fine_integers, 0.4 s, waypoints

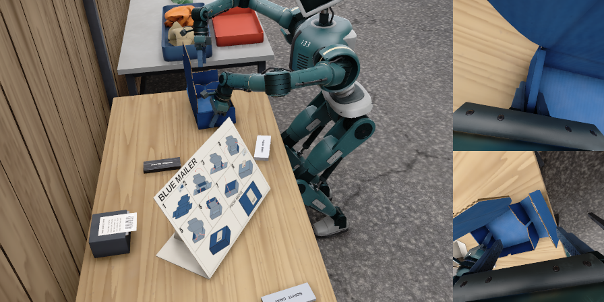R 517 -182 154, 8 33 -94, -23 -91 -34, 110. L 532 111 21, 41 1 -91, 4 -100 1, 14. Base. Camera 698 1654 1086, -11 -78 -62, -98 18 -5
51657,-18232,15355,-27706,3500,-585,10965,53222,11078,2054,-30717,-606,-6533,1368,0,0,0

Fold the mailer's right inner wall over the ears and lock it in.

54816,-20607,10216,-24611,-830,-880,10964,53462,11298,357,-30533,-630,-6803,1368,-2,-2,-2
